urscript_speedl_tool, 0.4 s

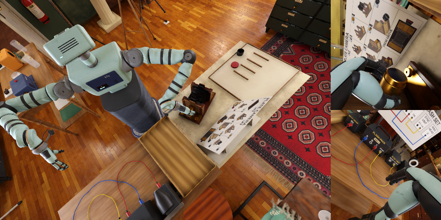R -710 717 85, 0 100 0, 51 0 -86, 81, tips 13 -10 103, 18 89 104, 3 90 105. L -21 932 398, 35 89 28, -84 17 51, 40, tips 13 -13 105, 20 -65 106, 5 -66 105. Base. Camera 1037, -18 89 41, 98 20 0

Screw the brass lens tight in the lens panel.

speedl(in_tool([0.000, 0.000, 0.000, 0.00, 0.00, 0.00]), a=5) # right
rq_move(0) # right
set_thumb([0.000, 0.000, 0.000]) # right
set_index([0.000, 0.000, 0.000]) # right
set_middle([0.000, 0.000, 0.000]) # right
speedl(in_tool([-0.002, -0.003, 0.000, -0.40, -0.02, 0.19]), a=5) # left
rq_move(184) # left
set_thumb([0.003, -0.039, -0.013]) # left
set_index([-0.001, 0.023, -0.008]) # left
set_middle([0.001, 0.022, -0.009]) # left
set_base([0.000, 0.000, 0.000])
